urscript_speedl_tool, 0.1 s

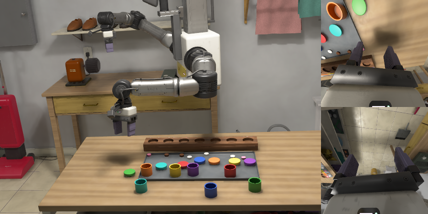R -332 432 2343, 0 100 0, -18 0 98, 94. L -195 620 1518, -4 99 -13, -84 3 54, 55. Base. Camera 763, -3 33 94, 100 8 0

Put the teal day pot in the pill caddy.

speedl(in_tool([0.000, 0.000, 0.000, 0.00, 0.00, 0.00]), a=5) # right
rq_move(0) # right
speedl(in_tool([0.159, -0.170, 0.080, -0.04, 0.04, -0.45]), a=5) # left
rq_move(106) # left
set_base([0.000, 0.000, 0.00])
